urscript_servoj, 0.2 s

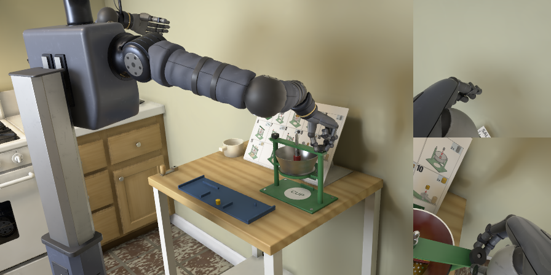R joints 11 75 -26 101 39 -59 64, 493 -516 210, 0 0 -100, 83 -56 0, 18, tips 15 30 124, 24 64 125, 6 62 126, -10 42 57, -21 40 52. L joints 56 37 -27 139 32 -91 133, 516 114 610, 59 -79 -19, -77 -62 16, 96, tips 15 12 123, 21 -106 124, 4 -106 125, -13 -107 122, -28 -104 102. Torso joints 917. Base. Camera -670 -989 693, 74 59 -33, 60 -79 -8
servoj([0.1848, 1.3173, -0.4477, 1.7674, 0.6881, -1.0264, 1.1187]) # right
rq_move(208) # right
set_thumb([0.015, 0.030, 0.124]) # right
set_index([0.024, 0.064, 0.125]) # right
set_middle([0.006, 0.062, 0.126]) # right
set_ring([-0.010, 0.042, 0.057]) # right
set_little([-0.021, 0.040, 0.052]) # right
servoj([0.9840, 0.6545, -0.4777, 2.4187, 0.5603, -1.5819, 2.3286]) # left
rq_move(0) # left
set_thumb([0.015, 0.012, 0.123]) # left
set_index([0.021, -0.106, 0.124]) # left
set_middle([0.004, -0.106, 0.125]) # left
set_ring([-0.013, -0.107, 0.122]) # left
set_little([-0.028, -0.104, 0.102]) # left
set_torso([0.917])
set_base([0.000, 0.000, 0.0000])

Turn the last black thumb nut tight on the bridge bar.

servoj([0.3061, 1.1357, -0.4473, 1.7506, 0.5056, -1.4353, 1.4363]) # right
rq_move(247) # right
set_thumb([0.018, 0.051, 0.118]) # right
set_index([0.022, 0.053, 0.122]) # right
set_middle([0.006, 0.051, 0.121]) # right
set_ring([-0.011, 0.042, 0.056]) # right
set_little([-0.021, 0.041, 0.051]) # right
servoj([0.9801, 0.6571, -0.4751, 2.4159, 0.5617, -1.5760, 2.3264]) # left
set_base([0.000, 0.000, 0.0006])
